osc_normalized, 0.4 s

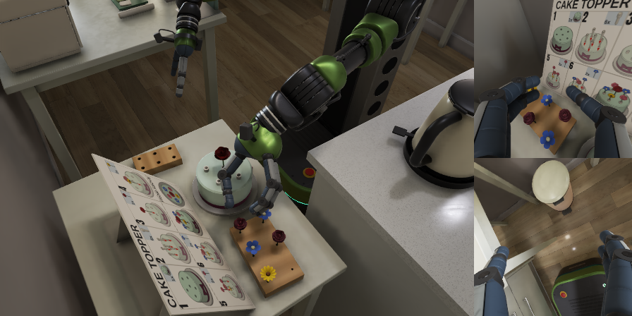R 513 -112 28, 36 13 -92, -36 -89 -27, 126, tips 0 -75 146, 12 74 147, -12 74 147. L 622 409 152, 65 59 -48, 53 -80 -26, 38, tips 0 28 146, 12 -27 146, -12 -27 147. Base. Camera 830 725 730, -34 -55 -77, -85 53 0

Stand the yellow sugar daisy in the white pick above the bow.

[0.000, 0.000, 0.000, 0.000, 0.000, 0.000, -1.00, 0.000, 0.000, 0.000, 0.000, 0.000, 0.000, 0.000, 0.000, 0.000, 0.049, 0.369, -0.167, -0.031, -0.004, 0.386, 0.41, 0.000, 0.000, 0.000, 0.000, 0.000, 0.000, 0.000, 0.000, 0.000, 0.000, 0.000, 0.000]
